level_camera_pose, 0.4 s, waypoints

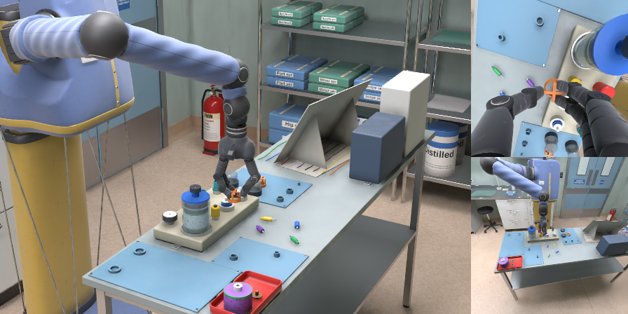R 2 947 2039, 0 100 0, -96 0 29, 18, tips 0 -21 176, 15 20 178, -15 20 178. Base. Camera 1052, 0 38 92, 100 0 0
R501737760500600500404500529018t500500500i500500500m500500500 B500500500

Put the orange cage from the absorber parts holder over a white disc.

R495740779500600500415500553004t500507498i500494498m500495499 B500499500
